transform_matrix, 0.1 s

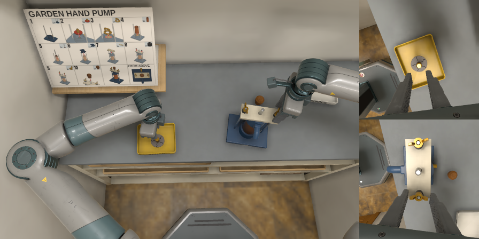R 554 -185 1036, 0 0 -100, 94 -34 0, 48. L 530 253 936, 0 0 -100, 98 -18 0, 32. Base. Camera 208 165 1916, 35 -1 -94, -2 -100 0
right matrix: 0.336 0.942 0.000 0.554 0.942 -0.336 -0.002 -0.185 -0.002 0.000 -1.000 1.036; gripper: 0.048
left matrix: 0.181 0.984 0.001 0.530 0.984 -0.181 -0.004 0.253 -0.004 0.002 -1.000 0.936; gripper: 0.032
base: 0.000 0.000 0.000

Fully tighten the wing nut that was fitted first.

right matrix: -0.269 0.963 -0.001 0.554 0.963 0.269 -0.003 -0.185 -0.002 -0.001 -1.000 1.036
left matrix: 0.181 0.984 0.000 0.530 0.983 -0.181 -0.005 0.253 -0.005 0.001 -1.000 0.936
